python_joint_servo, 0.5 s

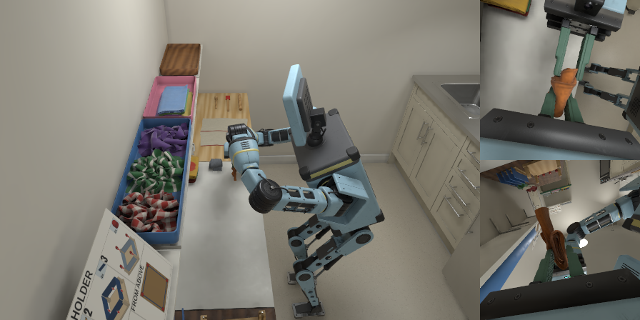R joints 72 38 -35 117 124 -42 134, 456 -36 348, 1 99 10, -100 1 2, 25. L joints 139 19 -81 93 113 -92 -12, 460 8 350, 0 -21 -98, -100 0 0, 16. Torso joints 384. Base. Camera 516 1232 1348, -5 -78 -62, -100 4 2
right.servo_j([1.264, 0.663, -0.618, 2.038, 2.161, -0.737, 2.331])
right.gripper.move(0.025)
left.servo_j([2.418, 0.338, -1.414, 1.629, 1.968, -1.609, -0.202])
left.gripper.move(0.016)
torso.move(0.384)
base.move(0.000, 0.000, 0.000)

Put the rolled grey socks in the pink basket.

right.servo_j([1.215, 0.706, -0.551, 2.038, 2.223, -0.791, 2.286])
left.gripper.move(0.014)
base.move(0.000, 0.000, -0.001)
